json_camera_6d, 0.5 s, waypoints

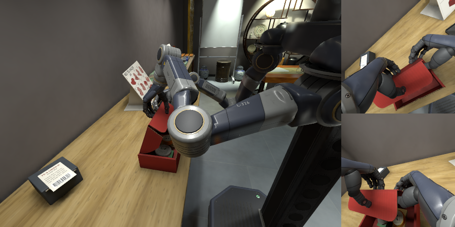R -49 -21 732, -22 86 -47, -96 -11 26, 11, tips 10 33 124, 21 56 124, 4 62 123, -12 67 121, -29 65 109. L -45 -5 662, 30 85 42, 93 -17 -34, 43, tips 15 -17 124, 21 -75 125, 4 -76 125, -12 -73 121, -27 -75 109. Base. Camera 1317, -4 -87 -49
{"right": {"position": [-0.049, -0.021, 0.732], "rotation": [-0.174, -0.506, -0.844, -0.959, -0.107, 0.262], "gripper": 0.011, "thumb": [0.010, 0.033, 0.124], "index": [0.021, 0.056, 0.124], "middle": [0.004, 0.062, 0.123], "ring": [-0.012, 0.067, 0.121], "little": [-0.029, 0.065, 0.109]}, "left": {"position": [-0.045, -0.005, 0.662], "rotation": [0.217, -0.492, 0.843, 0.928, -0.165, -0.335], "gripper": 0.043, "thumb": [0.015, -0.017, 0.124], "index": [0.021, -0.075, 0.125], "middle": [0.004, -0.076, 0.125], "ring": [-0.012, -0.073, 0.121], "little": [-0.027, -0.075, 0.109]}, "base": [0.000, 0.000, 0.000]}

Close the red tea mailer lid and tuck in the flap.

{"right": {"position": [-0.050, -0.022, 0.732], "rotation": [-0.175, -0.508, -0.843, -0.959, -0.106, 0.263], "gripper": 0.046, "thumb": [0.017, 0.012, 0.123], "index": [0.021, 0.073, 0.126], "middle": [0.004, 0.074, 0.125], "ring": [-0.012, 0.075, 0.121], "little": [-0.028, 0.077, 0.109]}, "left": {"position": [-0.047, -0.003, 0.664], "rotation": [0.216, -0.492, 0.844, 0.929, -0.163, -0.333], "gripper": 0.033, "thumb": [0.016, -0.020, 0.124], "index": [0.020, -0.075, 0.125], "middle": [0.004, -0.077, 0.125], "ring": [-0.013, -0.073, 0.121], "little": [-0.027, -0.075, 0.109]}, "base": [0.000, 0.000, 0.000]}
